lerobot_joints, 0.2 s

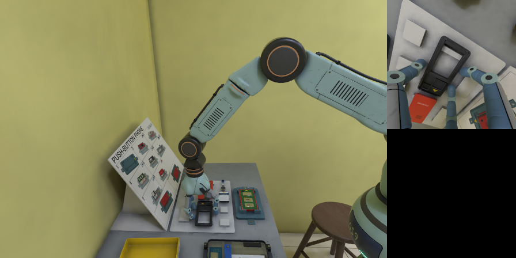R joints 11 46 88 2 39 -12, 529 -110 23, -1 0 -100, 100 -1 -1, 62, tips 0 -63 147, 23 13 147, -23 13 147. Torso joints 268. Base. Camera 449 570 573, 11 -93 -34, -99 -9 -6
{"j1.pos": 11.0, "j2.pos": 45.8, "j3.pos": 87.8, "j4.pos": 2.2, "j5.pos": 38.8, "j6.pos": -12.3, "grip.pos": 43, "thumb_x.pos": 0.0, "thumb_y.pos": -62.7, "thumb_z.pos": 146.8, "index_x.pos": 23.4, "index_y.pos": 13.5, "index_z.pos": 146.7, "middle_x.pos": -22.9, "middle_y.pos": 13.4, "middle_z.pos": 146.7, "t1.pos": 267.7, "forward.pos": 0.0, "left.pos": 0.0, "turn_left.pos": 0.0}

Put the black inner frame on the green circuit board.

{"j1.pos": 11.0, "j2.pos": 45.7, "j3.pos": 87.8, "j4.pos": 2.2, "j5.pos": 38.8, "j6.pos": -12.3, "grip.pos": 40, "thumb_x.pos": 0.0, "thumb_y.pos": -55.7, "thumb_z.pos": 147.8, "index_x.pos": 23.3, "index_y.pos": 12.8, "index_z.pos": 146.6, "middle_x.pos": -22.6, "middle_y.pos": 13.3, "middle_z.pos": 146.6, "t1.pos": 267.7, "forward.pos": 0.0, "left.pos": 0.0, "turn_left.pos": 0.0}
